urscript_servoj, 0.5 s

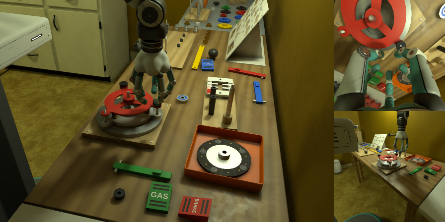R joints -12 33 110 1 38 20, 553 106 150, 0 1 -100, 99 -15 0, 50, tips 0 -33 146, 31 -10 146, 19 27 146, -19 26 147, -31 -10 146. Torso joints 754. Camera 787 -616 613, -21 80 -56, 96 27 2
servoj([-0.2059, 0.5680, 1.9126, 0.0115, 0.6577, 0.3510])
rq_move(175)
set_thumb([0.000, -0.033, 0.146])
set_index([0.031, -0.010, 0.146])
set_middle([0.019, 0.027, 0.146])
set_ring([-0.019, 0.026, 0.147])
set_little([-0.031, -0.010, 0.146])
set_torso([0.754])

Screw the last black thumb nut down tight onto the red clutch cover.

servoj([-0.0397, 0.5410, 1.9526, 0.0073, 0.6470, -0.1788])
